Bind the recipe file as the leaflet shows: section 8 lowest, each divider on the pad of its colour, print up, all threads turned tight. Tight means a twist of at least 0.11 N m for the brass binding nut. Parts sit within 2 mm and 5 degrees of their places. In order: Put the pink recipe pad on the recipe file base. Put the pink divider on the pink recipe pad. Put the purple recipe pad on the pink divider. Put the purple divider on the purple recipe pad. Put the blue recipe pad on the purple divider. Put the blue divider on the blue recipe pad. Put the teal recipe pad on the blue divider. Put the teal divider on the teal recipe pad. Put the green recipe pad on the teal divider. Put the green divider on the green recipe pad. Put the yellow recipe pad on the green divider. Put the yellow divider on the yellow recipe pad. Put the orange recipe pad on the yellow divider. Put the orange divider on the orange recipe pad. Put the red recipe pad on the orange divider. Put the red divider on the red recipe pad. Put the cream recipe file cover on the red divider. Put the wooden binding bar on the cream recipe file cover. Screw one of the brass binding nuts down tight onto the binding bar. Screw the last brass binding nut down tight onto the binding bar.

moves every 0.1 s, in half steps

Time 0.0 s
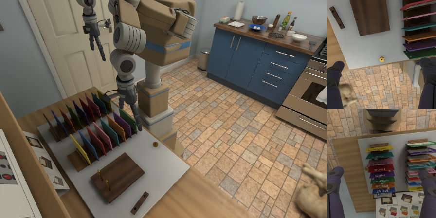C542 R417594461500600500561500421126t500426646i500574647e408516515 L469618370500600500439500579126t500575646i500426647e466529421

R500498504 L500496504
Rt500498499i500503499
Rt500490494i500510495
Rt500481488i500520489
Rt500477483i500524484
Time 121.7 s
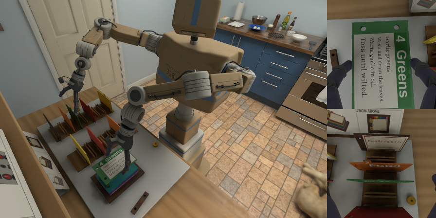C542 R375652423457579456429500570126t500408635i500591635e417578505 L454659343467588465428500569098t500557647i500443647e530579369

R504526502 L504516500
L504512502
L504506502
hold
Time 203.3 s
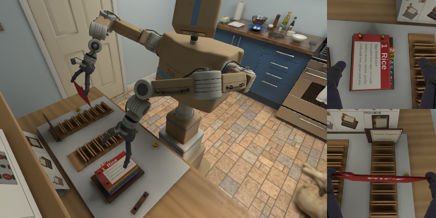C542 R391630435457580458433503574126t500416640i500583640e420571519 L453648349453583471427481566126t500571646i500429647e537574363

R547436448498538480500e525428413 L495428550522492548500
R555462438495546474500e535426398 L494434552523490550500
R558472437495550474500e546432393 L493436553523490550500
R560472438493552474500e553444396 L494438558523490550500
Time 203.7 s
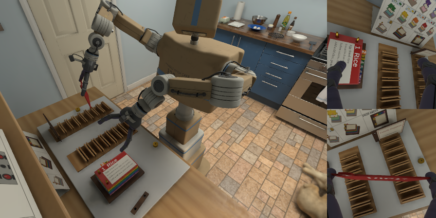C542 R403622423460586469463515591126t500416640i500583640e428556500 L450633360427565479436447555126t500571646i500429647e548572353

R558476442493550474500e552462404 L491442563521492550500
R559476440494550472500e556470406 L487448575521492550500
R556476441494550472500e557482409 L481462589520492547500
R555476440493548474500e561490413 L475476604519492544500
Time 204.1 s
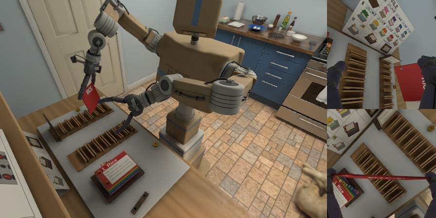C542 R415618410468593479503523597126t500416640i500583640e440549481 L446623377410539481456420542126t500571646i500429647e549576351

R550478445495544476500e558500420 L469492613515492536500
R547480452496540479500e555504428 L467502612511494531500
R535486467495530485500e541506447 L464498583507496520500
R524490477496520490500e530506465 L461492553504498512500
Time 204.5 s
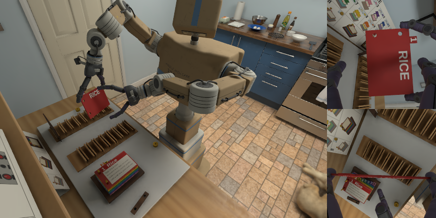C542 R423614401477596484531523592126t500416640i500583641e451548467 L438622396405523480471410534126t500571646i500429647e535584361

R513494490498510495500e515506480 L462492524
L468498504
L471500497
L477502497
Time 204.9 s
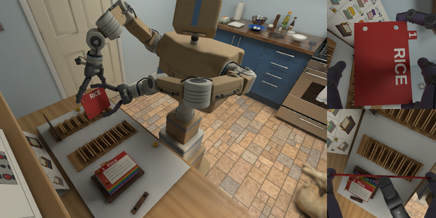C542 R424614400478596484534523591126t500416640i500583641e453548465 L430622397405522479472410534126t500571646i500429647e531584366

L487500499
hold
hold
hold
hold
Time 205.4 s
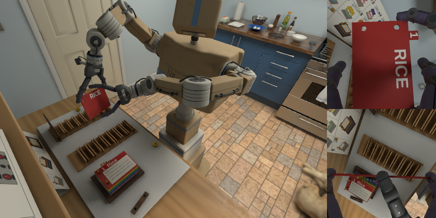C542 R424614400477596484534523591126t500416640i500583641e453548465 L429623397405522480472410534126t500571646i500429647e530583367

hold
R503498503
hold
R503498503
hold
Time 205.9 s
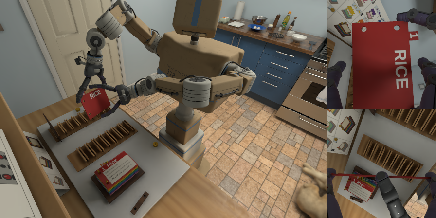C542 R424614400478596484534523591126t500416640i500583641e453548466 L429623397405522480472410534126t500571646i500429647e530583367

hold
L502496501500498500500t500494500i500506500
L502496501499498497500t500488500i500512500
Li500511500
Lt500496500i500500499
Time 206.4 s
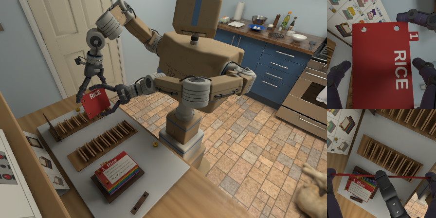C542 R424614400478596484534523591126t500416640i500583641e453548466 L429623397405523479471411534105t500561647i500440647e530584367

Li500504501
Lt500502500i500503500
Lt500499499
Lt500498499i500499499
Lt500497500i500504500
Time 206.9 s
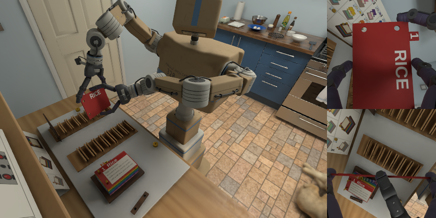C542 R424614400478596484534523591126t500416640i500583640e453548466 L429623397405523479471411534100t500559646i500443647e530584367

Lt500494501i500509501
hold
Rt500507503i500492504 Lt500494501i500509501
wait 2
Rt500503501i500495502 Lt500494500
R503496503t500499500i500499500
Rt500497499i500502499
R503494503t500496497i500504497
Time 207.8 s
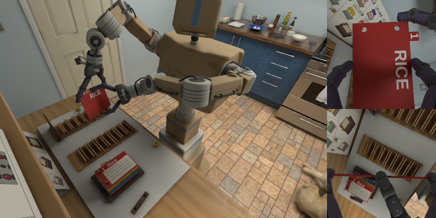C542 R424614400478596484534523591126t500414639i500585639e453548466 L429623397405523479471411534098t500558646i500444647e530584367

Rt500494495i500506496
R502492505
R498478510
R493466517i500502499 L505498498
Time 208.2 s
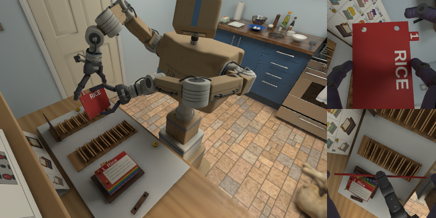C542 R423611401478596484534523591126t500408634i500590636e453547466 L429623396405523479471411534098t500558646i500444647e530584367

R489472526501498503500 L511504483498502495500
R483488532500492504500 L520514461493502486500
R459512522502480512500 L532526433488504476500
R432532507505468519500 L542536411486506466500
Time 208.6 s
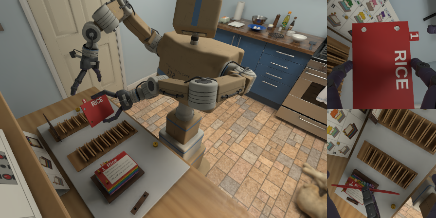C542 R416611406474595482523524594126t500408634i500591635e450545472 L434628386408534479461417540098t500558646i500444647e534582362

R421540498505462524500 L546540398485508462500
R420538495503462525500e456532508 L550542393484508459500
R416538498503462525500e446546510 L550544393482508458500
R416538500503462525500e444554510 L548546399481510456500
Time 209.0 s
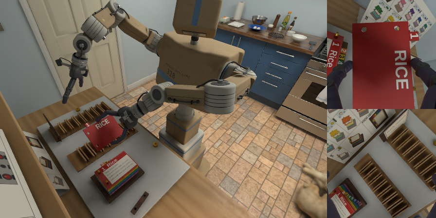C542 R398620405464590476492522597126t500408634i500591635e441552473 L444638363420557479442438552098t500558646i500444647e545578354

R414538500503462525500e446556510 L542546407479510450500
R416536498503462525500e453552513 L538544418478510448500
R416538500503462525500e458552513 L529542439478510448500
R416538500503462525500 L522540457478510448500
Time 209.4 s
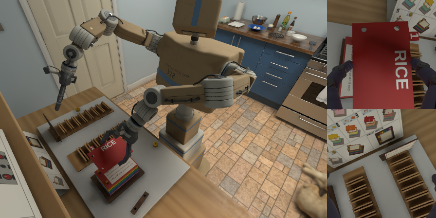C542 R379628403457584468462515591126t500408634i500591635e431562476 L452649347444579474429471564098t500558646i500444647e544574356

R414538500501462524500 L516532472477508450500
R415538498501462524500e468560509 L512528481481506458500
R421544498501464524500e469572502 L507526492487504473500
R429552499502468522500 L505526498493502486500
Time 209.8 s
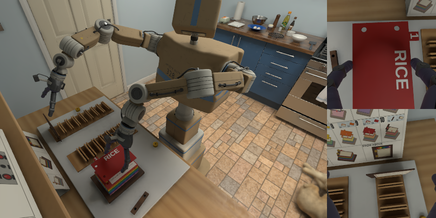C542 R361638402454578457437506577126t500408634i500591635e425573479 L454656343465588467428498570098t500558646i500444647e532576368

R446566500501474518500 L507524499
R466574499499482513500 L506520500
R485566500499492508500 L504516500500500500500
R497548501 L504514502
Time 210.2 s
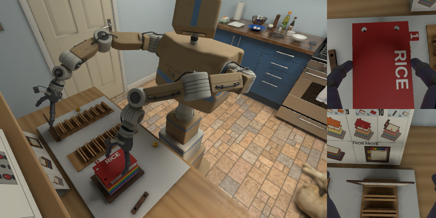C542 R354652402453575453429500570126t500408634i500591635e422585478 L454661343467588466428500570098t500558646i500444647e530579369

R504522502
R506506500
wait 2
L504498500
hold
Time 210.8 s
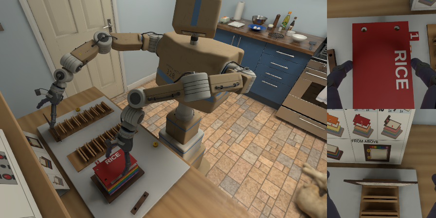C542 R354654402453574452429500570126t500408634i500591635e422587478 L454662343467588466428500570098t500558646i500444647e529580369

L506498500
R506494502 L506498500
R506494502500498500500
hold
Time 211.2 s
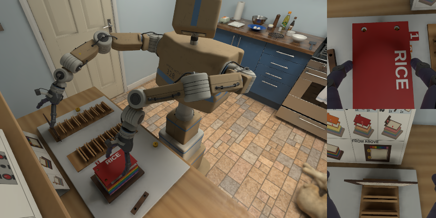C542 R354654402453574452428500570126t500408634i500591635e422587478 L454662343467588466428500570098t500558646i500444647e530580369

hold
hold
R506508502 L506500500
R506522502 L506504500
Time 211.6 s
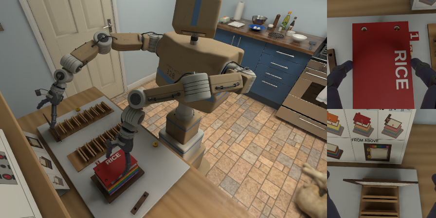C542 R354656402454575452428500570126t500408634i500591635e422588478 L454662343467588466428500570098t500558646i500444647e530580369

R504534502 L504508502
R504538502 L504510502
R506534502 L504512502
R506524502499498502500 L506512500
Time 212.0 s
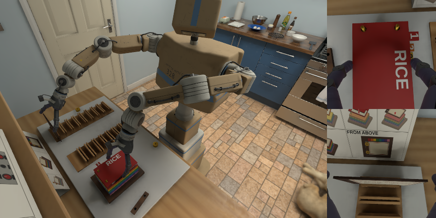C542 R354664402454575452428500570126t500408634i500591635e422593477 L454665343467588466428500570098t500558646i500444647e529582369

R506512502 L506508500
hold
hold
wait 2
R504496500t500505504i500494505 L504504502
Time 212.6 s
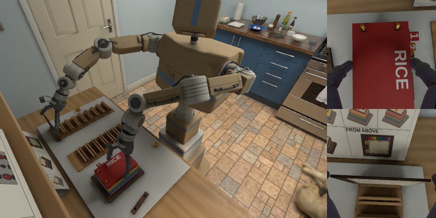C542 R354665402454574451428500569126t500408634i500591636e421594477 L454666343467588466428500570098t500558646i500444647e529583369

Rt500511508i500488508 L504512502
R506496500t500511508i500492505 L504510500
Rt500502501i500494503
Rt500503501i500490505
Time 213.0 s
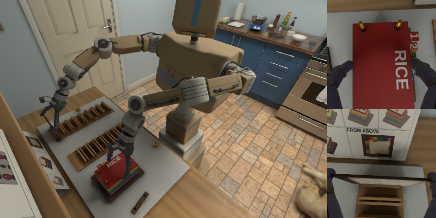C542 R354665401454574451428500569126t500414639i500585640e421594477 L454668343467588466428500570098t500558646i500444647e529584369

Rt500504502i500487506
Rt500507503
Rt500508504
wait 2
R506482502 Lt500497500i500504500
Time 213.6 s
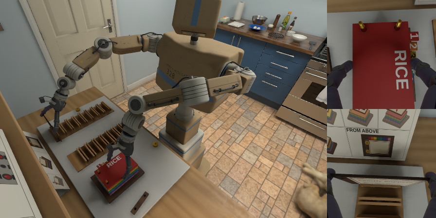C542 R354665401454574452428500569126t500415639i500583641e422594477 L454668343467588466428500570098t500558646i500444647e529584369

R506464502 L504496502t500501500i500500501
R506452502 Lt500502500i500498500
R506444502 L504492502t500504500i500496500
R506428502 L506476502t500510500i500490500
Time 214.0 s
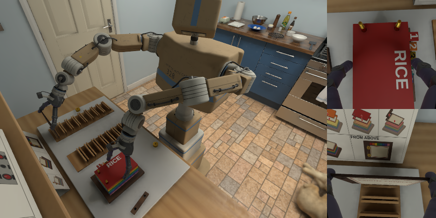C542 R354657401454574451428500569126t500415639i500583641e421589478 L454668343467588466428500570103t500560646i500441647e529584369

R504410502 L505456504501500503500t500510501i500488500
R506394502 L504430512504498510500t500507500
R511386500501502498500 L501408524509494521500t500503500
R537398500499514491500 L500408537515492532500
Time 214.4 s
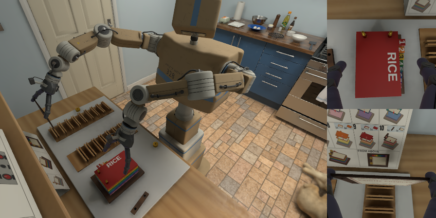C542 R354637401454574451428500569126t500415639i500583641e423577479 L454654346460586468427492568125t500571646i500429647e534575366

R565412499498528484500 L497416549519492542500
R592440496496538477500 L497424555522490548500
R609466497497546471500 L497430555522490548500
R616478497498550469500 L493432555522490548500
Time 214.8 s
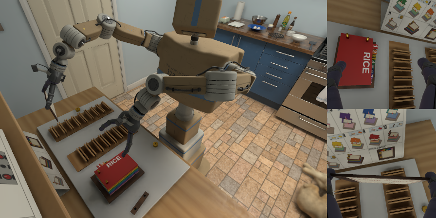C542 R371623401454580461449512585126t500415639i500583641e429566477 L452638357436573475431459560126t500571646i500429647e546569357

R618478496498552469500 L491434559521492550500
R620478497498550469500e547470452 L490440567521492550500
R617480498496550468500e555464455 L486448576522490548500
R617480498496550466500e561464456 L479464593519490544500
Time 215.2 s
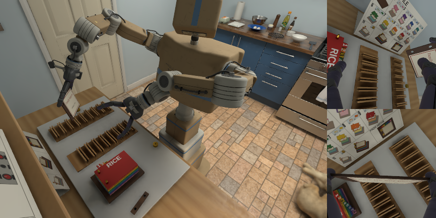C542 R395619400461588474486523596126t500415639i500583641e438558471 L448624370416549479447429547126t500571646i500429647e549571353

R617480500496552466500e564466459 L473480608516492539500
R610480500497548471500e559470466 L469496613514494534500
R597484501498542473500e552476474 L468506606511496526500
R573488502498532478500e540482482 L465500576506496517500
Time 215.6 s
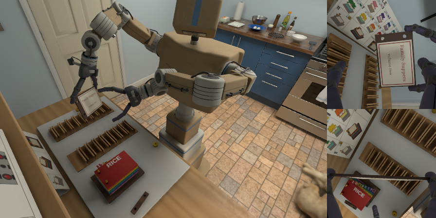C542 R418615400473595482524525594126t500415639i500583641e449551466 L441622392407530479464414536126t500571646i500429647e535578363

R549492501500520485500t500508504i500491504e527490487 L461494542503498510500
R528496501501510492500e516498492 L463494517
L469498502
L474502496
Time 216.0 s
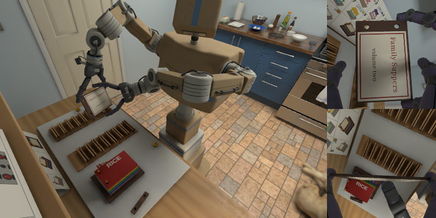C542 R424614400478596485535523591126t500415640i500583641e453549465 L433622398406526478468412534126t500571646i500429647e530580369

L480504496
L490500498
hold
hold
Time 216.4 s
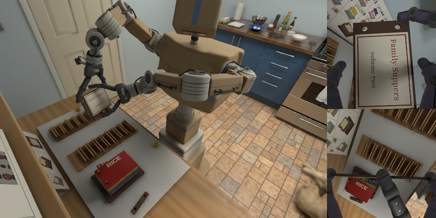C542 R424614400478596485535522591126t500415640i500584641e453549465 L429623397406526479468412535126t500571646i500429647e529580370

hold
hold
hold
R501500503 L501496503
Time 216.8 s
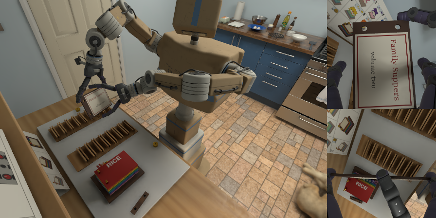C542 R424614400478596485535522591126t500415640i500584641e453549465 L430623397406526479468412535126t500571646i500429647e529579370

hold
hold
hold
L504496500t500494500i500505500
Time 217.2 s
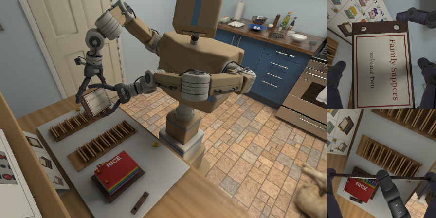C542 R424614400478596485535522591126t500415640i500584641e453549465 L429623397406526479468412535126t500571646i500429647e529580370

L506494500503502499500t500488500i500511500
Lt500488500i500511500
Lt500497500i500501500
Lt500500501i500504501
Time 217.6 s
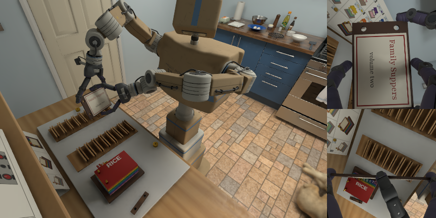C542 R424614400478596485535522591126t500415640i500584641e453549465 L430622397406527480468412534103t500559646i500440647e530579369

Lt500502500i500503500
Lt500499499i500503499
Lt500497499i500502499
Lt500498500i500501500
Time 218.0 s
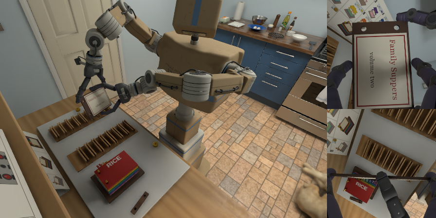C542 R424614400478596485535522591126t500416640i500584641e453549465 L430622397406527480468412534101t500559646i500442647e530579369

Lt500496501i500507501
hold
Lt500494501i500509501
Lt500494500
hold
Rt500505503i500492504
Rt500502501i500497501
R503496503t500499499i500501499
Rt500497498i500503498
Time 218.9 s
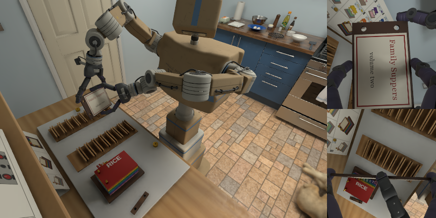C542 R424614400478596485535522591126t500414639i500585640e453549465 L430622397406527480468412534098t500558646i500443647e530579369

R503494503t500495496i500505496
Rt500494495i500507495
R500492504t500496497i500505496
R495476511i500502498
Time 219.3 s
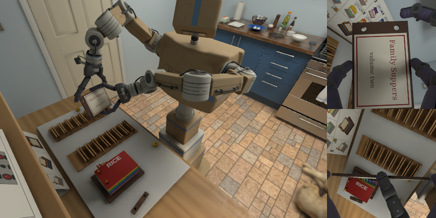C542 R424614400478596485535522591126t500408634i500591635e453549465 L430622397406527480468412534098t500558646i500443647e530579369

R491462518e515484510 L503498497498500499500
R492468531500498500500 L511504483496500494500
R496488542500492500500 L521512463495502487500
R498512553505480498500i500501500 L531524435490504477500
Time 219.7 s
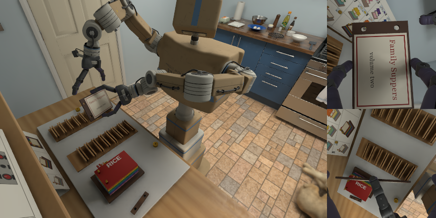C542 R421608406478596484533522592126t500408634i500591635e452544471 L432624393407531480464414536098t500558646i500443647e532578367

R497530561509466495500 L538536412487506469500
R493536564511458494500 L545542400485508464500
R491534563511458494500 L549542397485508464500
R489532565513458495500 L549542397483508463500
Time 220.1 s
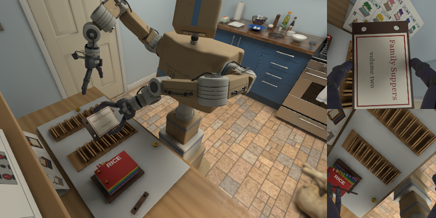C542 R419616419486598486507515599126t500408634i500592635e443544483 L440634373416550480447430547098t500558646i500443647e542575357

R488532566513456495500 L549546397482510458500
R489532565511456494500 L543546405480510453500
R489534565511456494500e473518530 L539546414477510450500e486486518
R487534564511458494500e472522525 L531544435477510450500e461490538
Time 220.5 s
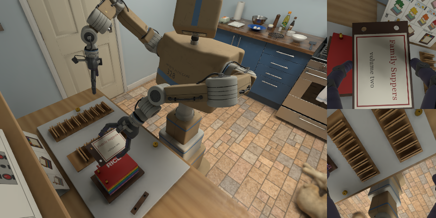C542 R417623433494599491474507596126t500408634i500592635e437546493 L450645352435573477432459560098t500558646i500443647e545572356

R488536562511460494500e476520521 L523538455477510450500
R491544559511462494500e472526517 L517536470478510452500
R492550551510466496500e469532511 L512532481481508458500
R495558535507474499500 L508528490487504473500
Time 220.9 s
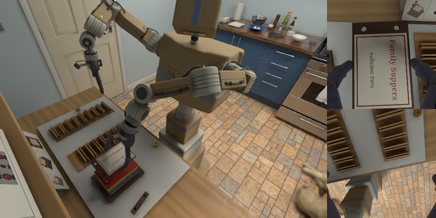C542 R414633445500600497449502586126t500408634i500592635e431552499 L454654344461586469428492569098t500558646i500443647e534573367

R499564523504484500500 L506524496492502488500
R504558512503492499500e472542495 L508522497497500497500e488530504
R505546504e477538493 L507520499e493530497
R504526502e485524494 L504518500e492524499
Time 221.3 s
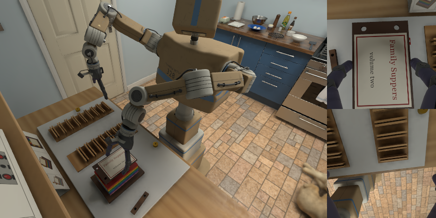C542 R413646448501600500442500581126t500408634i500592635e426559499 L455659343466588467428498570098t500558646i500443647e531578369

L504512502e493516501
L504506502
R504498502
hold
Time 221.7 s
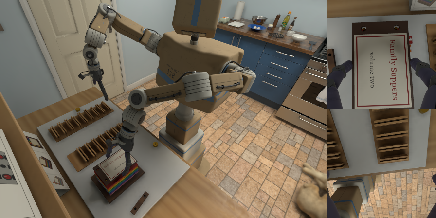C542 R413647448500600500442501581126t500408634i500592635e425560500 L454661343465588466428498570098t500558646i500443647e530579368

hold
hold
hold
R504496500
R504494500
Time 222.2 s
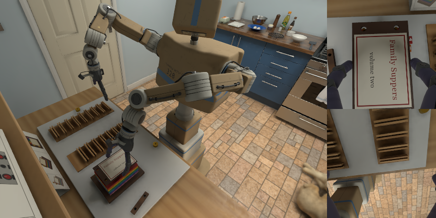C542 R413647448500600500442501581126t500408634i500592635e425560500 L454661343465588466428498570098t500558646i500443647e530579368

hold
hold
hold
L504498502
L504500502499500497500
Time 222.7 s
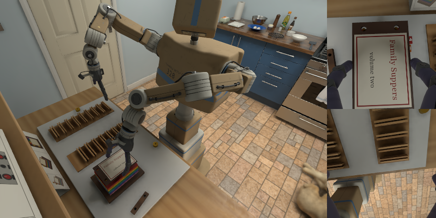C542 R413647448500600500442501581126t500408634i500592635e425560500 L454661343465588466428498570098t500558646i500443647e530579368

L504506502
L504510502
L504512500
L504512500
